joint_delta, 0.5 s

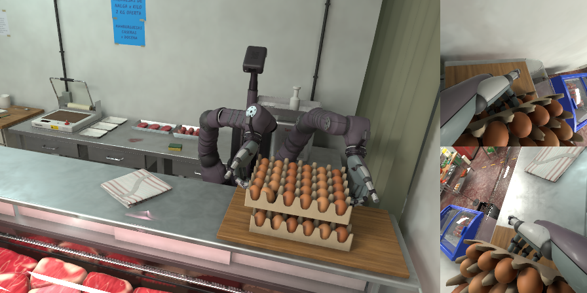R joints -32 40 29 60 -64 78 167, 697 139 127, 68 55 -48, 18 -77 -62, 0, tips 65 107 93, 22 60 136, 5 61 144, -12 52 135, -29 48 115. L joints -14 18 -25 57 -7 63 96, 698 419 127, 68 -51 -52, -16 -80 58, 0, tips 69 -105 94, 22 -58 134, 5 -61 144, -12 -53 135, -30 -49 115. Torso joints 537. Camera 1664 246 669, -89 -21 -40, -25 97 5

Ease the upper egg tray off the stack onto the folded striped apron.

R599349484657561446477500t500500500i500496499m501494498r500499500l500500500 L327457486634378460662500t499500500i500504499m500506498r500501500l500501500
